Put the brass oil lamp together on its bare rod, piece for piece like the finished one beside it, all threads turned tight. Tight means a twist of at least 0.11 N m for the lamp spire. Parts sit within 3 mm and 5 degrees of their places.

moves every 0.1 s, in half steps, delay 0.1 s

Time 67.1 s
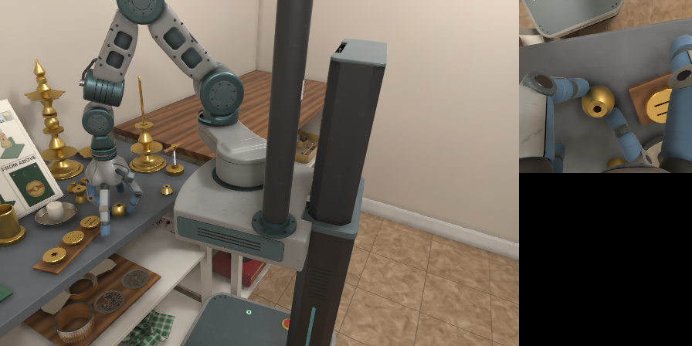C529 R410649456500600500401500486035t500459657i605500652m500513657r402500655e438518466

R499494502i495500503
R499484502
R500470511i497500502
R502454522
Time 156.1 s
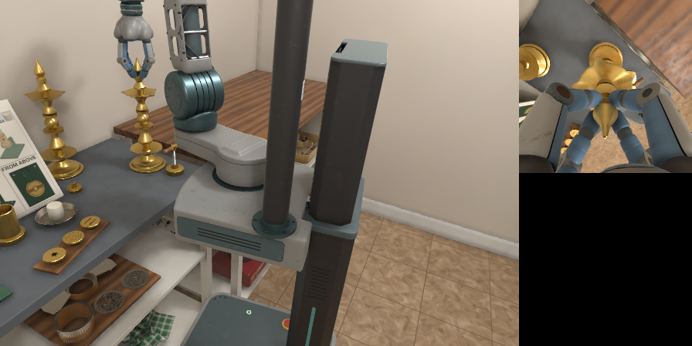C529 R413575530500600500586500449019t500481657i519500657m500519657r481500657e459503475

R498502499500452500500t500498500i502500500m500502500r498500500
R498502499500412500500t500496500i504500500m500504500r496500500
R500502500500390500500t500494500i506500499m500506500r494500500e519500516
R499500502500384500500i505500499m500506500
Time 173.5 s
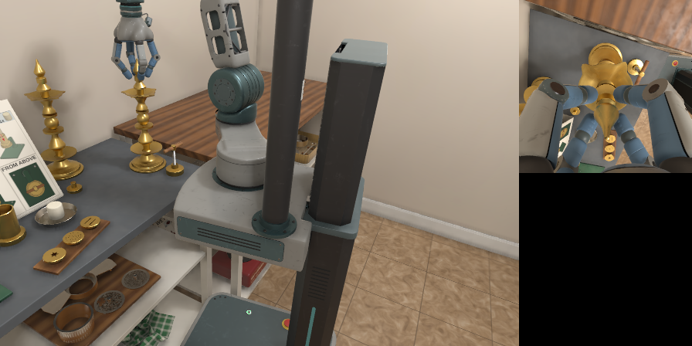C529 R413575530500600500554500416033t500473658i527500658m500526657r473500658e474505493

Rt500505500i494500500m500496501r506500500
R500500500500502500500
Rt500506500i494500500m500495500r506500500
R501500498500510500500t500506500i494500500m500494500r506500500
R500500500500548500500t500506500i494500500m500494500r506500500
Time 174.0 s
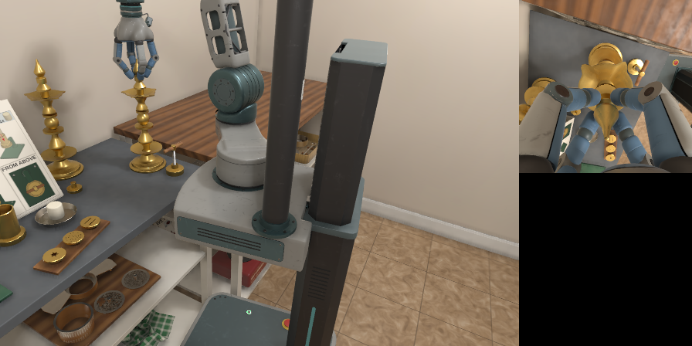C529 R413575530500600500551500414023t500479658i521500658m500522658r479500658e474505493

R500500500500590500500t500502499i498500499m500498499r502500499e501500498
R501500498500610500500t500506496i491500495m500491495r509500495
R501502498500612500500t500510494i484500491m500484491r515500491
R498500499500612500500t500513493i480500489m500480489r520500489
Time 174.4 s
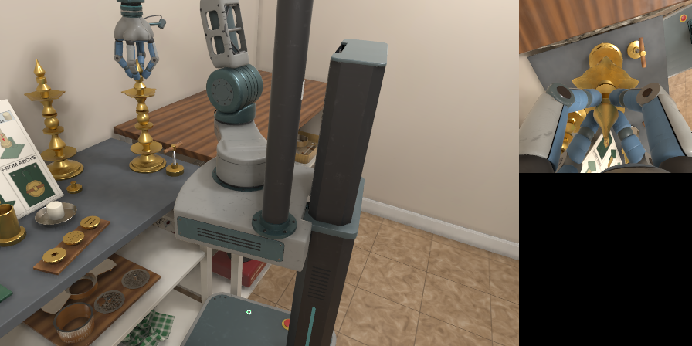C529 R413575530500600500481500402021t500480657i520500658m500520658r481500658e474505492

R500500500500614500500i481500490m500482490r518500490
R500500500500614500500m500482491
R498498499500614500500
R498498499500614500500
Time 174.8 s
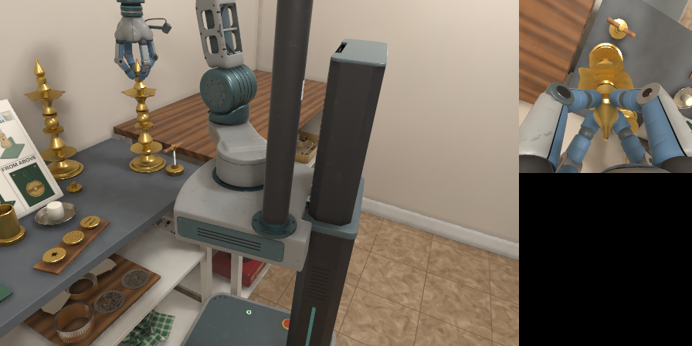C529 R413575530500600500414500448020t500481657i519500657m500520657r481500657e472504489

R498500499500612500500
R498500499500612500500e495500496
R498500499500614500500
R498500499500614500500
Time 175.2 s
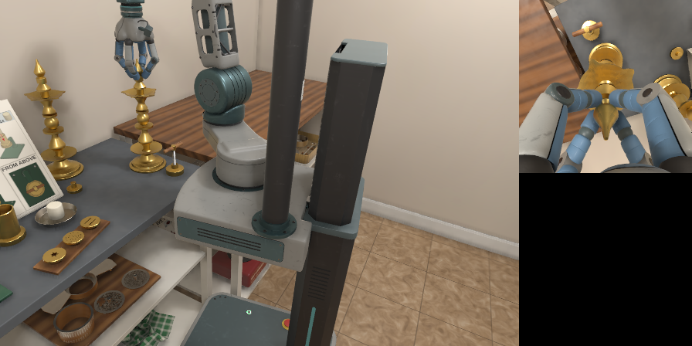C529 R413576530500600500404500529020t500481657i519500657m500520657r481500657e471504488

R498500499500612500500
R498500499500612500500
R498500499500614500500
R498500499500614500500
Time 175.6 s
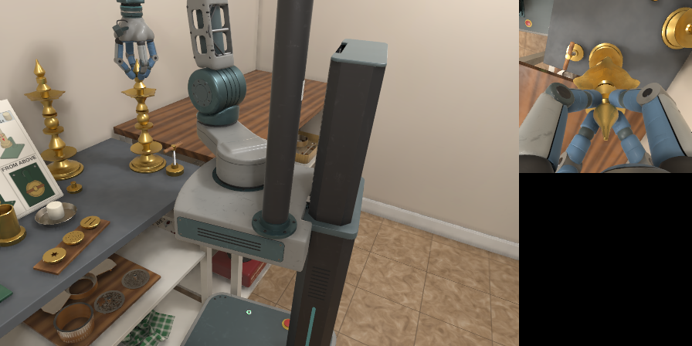C529 R413576530500600500457500590020t500481657i519500657m500520657r481500657e469504485

R498500499500612500500
R498500499502612501500
R497500501502614501500e492498488
R499500502500614500500
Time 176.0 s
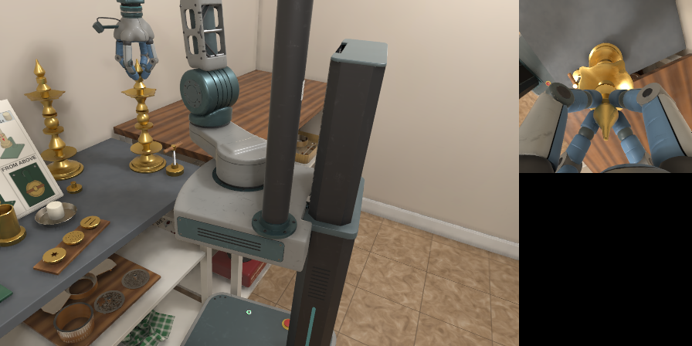C529 R413576530500600500538500593020t500481657i519500657m500520657r481500657e466504482

R499500502500614500500
R500500500500614500500
R500500500500614500500
R500500500500616500500
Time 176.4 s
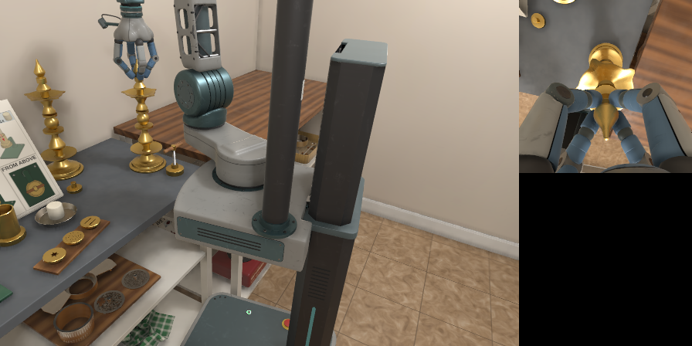C529 R413576530500600500594500535019t500481657i519500657m500520657r481500657e463503479

R500500500500610500500
R500500500500456500500t500510495m500481490
hold
hold
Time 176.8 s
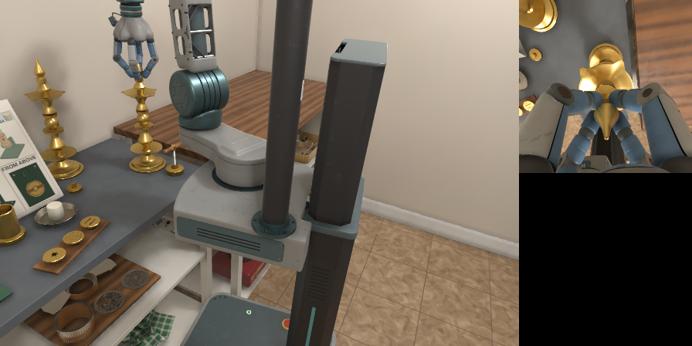C529 R413575530500600500595500530018t500483656i519500657m500520657r481500657e462503478

hold
hold
Rt500505498i490500496m500490496r509500496
Rt500501500i501500500m500501500r501500500
Rt500498500i502500500m500502500r498500500
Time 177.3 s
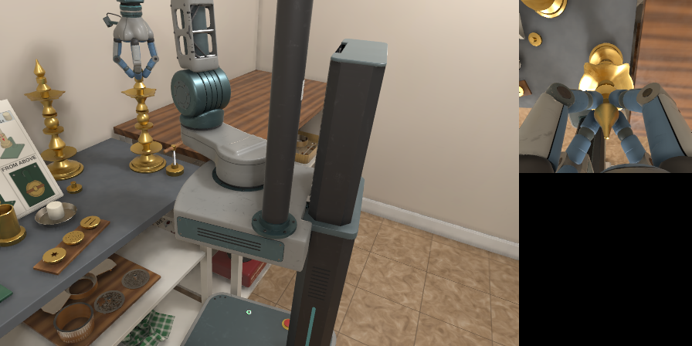C529 R413575530500600500595500532019t500482657i520500658m500521658r481500657e462503478

Rt500496500i504500500m500504500r496500500
Rt500489500i510500500m500510500r489500500
Rt500480500i518500499m500517499r481500499
Rt500485501i514500500m500513500r485500500
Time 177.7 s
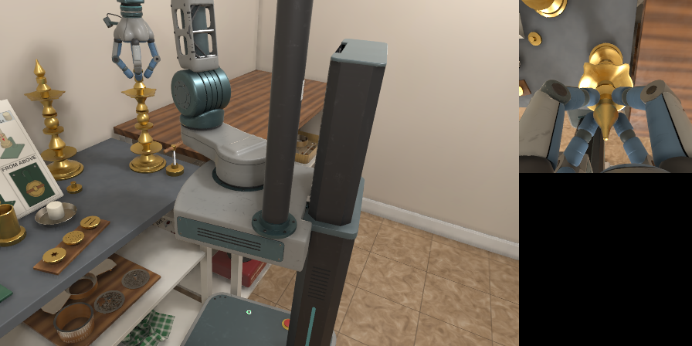C529 R413576530500600500595500533041t500470657i530500658m500531658r470500657e463503478

Ri508500500m500507500r492500500
hold
hold
R500496500
R500486500500496500500
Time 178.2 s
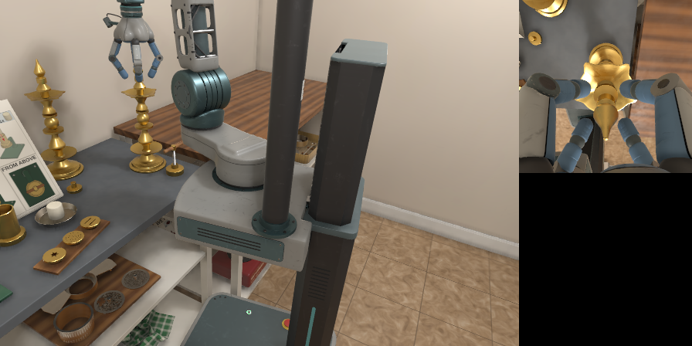C529 R413575530500600500594500533056t500462658i537500657m500537658r462500657e463503478

R500468500500486500500
R500446500500474500500
R503436497500460500500
R507436494500450500500
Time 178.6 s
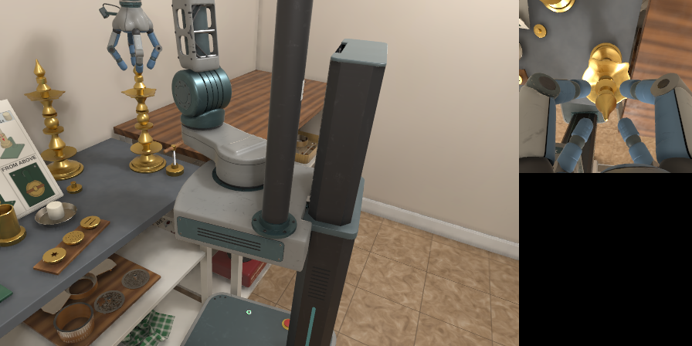C529 R413565529500600500587500550056t500462658i537500657m500537658r462500657e464503478

R514440486500446500500e522498505
R535448467500440500500e543496489
R554458446498436499500
R567474430498434499500
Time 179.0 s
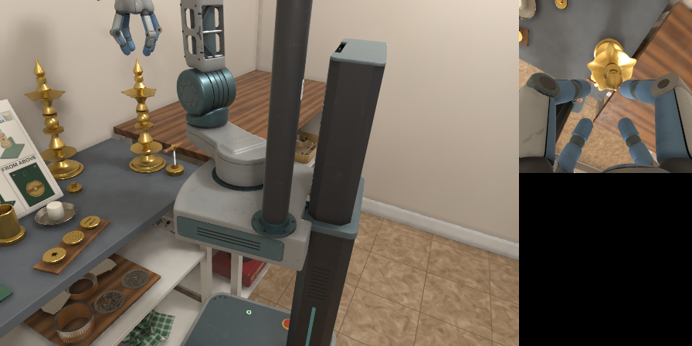C529 R420554523500600500557500582056t500462658i537500657m500537658r462500657e472503475

R570490427500434500500
R568500435500438500500
R557502443498444499500
R538504459497458497500
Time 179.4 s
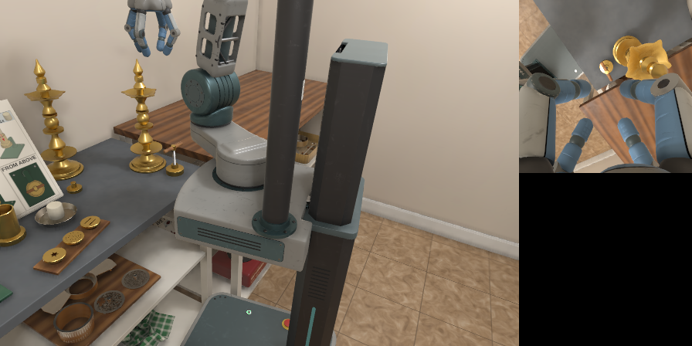C529 R434553509499600501515500599056t500462658i537500657m500537658r462500657e489505465

R522502477499474497500
R510502491
R503500497498498499500
hold
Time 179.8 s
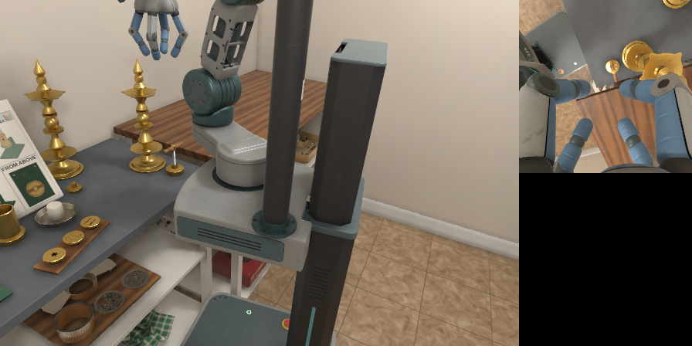C529 R437553506500600500503500600056t500462658i537500657m500537658r462500657e492506464

hold
hold
hold
hold
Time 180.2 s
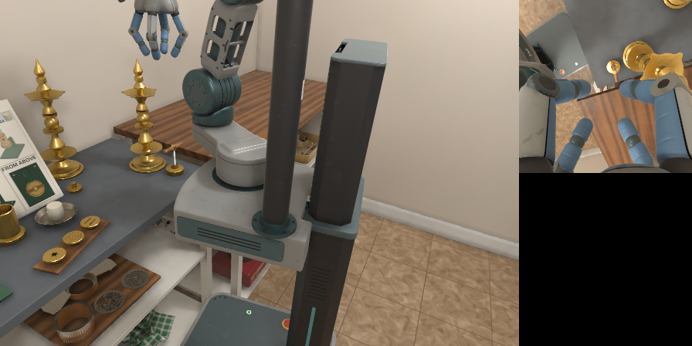C529 R437553506500600500503500600056t500462658i537500657m500537658r462500657e492506464

hold
hold
hold
hold
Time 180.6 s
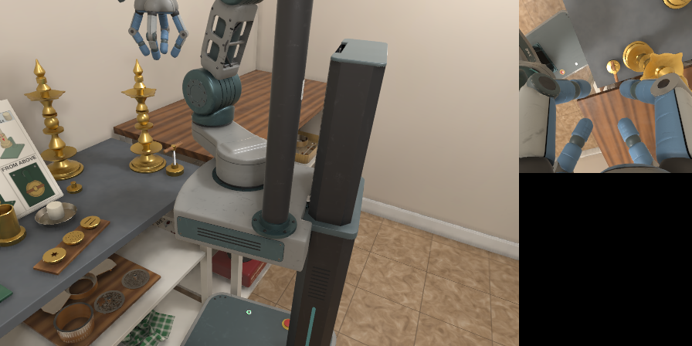C529 R437553506500600500503500600056t500462658i537500657m500537658r462500657e492506464

done
